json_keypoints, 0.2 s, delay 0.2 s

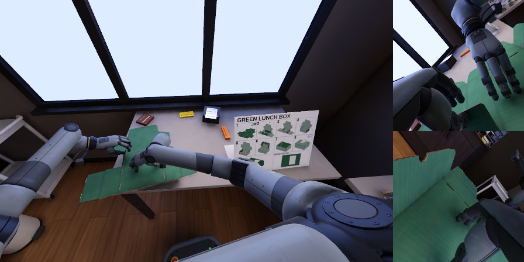R 530 153 796, 19 5 -98, 1 100 5, 96, tips 16 -12 122, 28 97 126, 6 102 125, -18 103 121. L 622 248 850, 9 -33 -94, -21 92 -34, 20, tips 18 -32 121, 25 -66 123, 6 -70 124, -15 -72 121. Base. Head -14 46. Camera 123 -23 1429, 68 -17 -72, -25 -97 0
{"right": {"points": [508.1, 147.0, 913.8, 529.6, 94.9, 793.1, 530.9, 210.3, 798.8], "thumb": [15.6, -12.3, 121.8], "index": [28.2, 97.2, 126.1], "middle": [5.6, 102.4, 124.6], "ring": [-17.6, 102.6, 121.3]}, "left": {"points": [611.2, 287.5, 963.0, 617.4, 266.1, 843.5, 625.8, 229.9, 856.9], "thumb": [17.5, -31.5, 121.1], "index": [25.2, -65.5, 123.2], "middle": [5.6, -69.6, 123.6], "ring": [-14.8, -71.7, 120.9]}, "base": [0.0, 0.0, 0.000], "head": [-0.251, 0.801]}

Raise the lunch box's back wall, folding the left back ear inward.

{"right": {"points": [509.6, 147.5, 891.9, 530.3, 99.5, 772.8, 531.4, 200.0, 774.9], "thumb": [16.9, -7.6, 123.8], "index": [28.4, 101.7, 124.6], "middle": [5.6, 101.9, 124.6], "ring": [-17.8, 102.8, 121.3]}, "left": {"points": [616.8, 285.0, 963.4, 618.4, 282.6, 842.5, 622.6, 253.9, 846.7], "thumb": [17.5, -36.6, 120.8], "index": [25.1, -60.6, 123.0], "middle": [5.6, -64.3, 123.5], "ring": [-14.7, -65.7, 120.9]}}
